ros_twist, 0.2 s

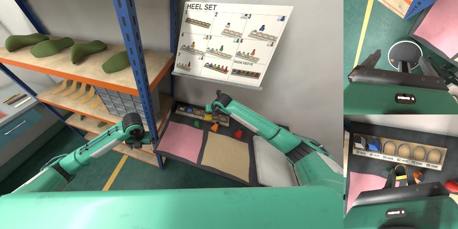R 649 -275 129, 42 0 -91, 0 -100 -1, 27. L 398 145 154, 0 0 -100, 0 -100 0, 110. Base. Camera 132 -2 730, 65 -1 -76, -2 -100 0

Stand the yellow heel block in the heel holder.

right_twist: {linear: {x: 0.213, y: 0.088, z: -0.091}, angular: {x: -0.01, y: -0.04, z: -0.84}}
right_gripper: {position: 0.018}
left_twist: {linear: {x: 0.000, y: 0.002, z: 0.000}, angular: {x: 0.00, y: 0.00, z: 0.00}}
left_gripper: {position: 0.110}
cmd_vel: {linear: {x: 0.000, y: 0.000}, angular: {z: 0.00}}
